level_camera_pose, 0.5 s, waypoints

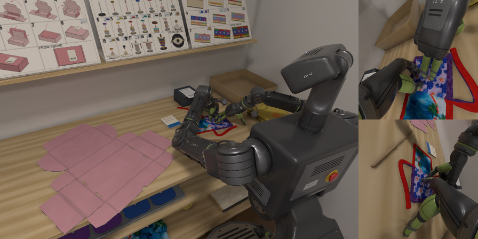R 299 706 997, 8 97 24, -99 6 12, 96, tips 16 -28 116, 23 125 114, 4 132 118, -10 38 59, -21 38 55. L 196 699 1027, -3 100 -4, -55 -4 -83, 26, tips 15 -39 124, 21 -80 125, 4 -80 125, -10 -38 58, -21 -38 55. Base. Camera 1466, 1 57 82, 100 -2 0
R575676499508597524401506512096t500500500i500500500m500500500r500500500l500500500 L549675507497600496445496417026t500500500i500500500m500500500r500500500l500500500 B500500500

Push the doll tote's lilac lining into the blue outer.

R577677495509597524401506512096i500501499m500500501l501499501 L549676506497600496445495417026m500500501l501501501
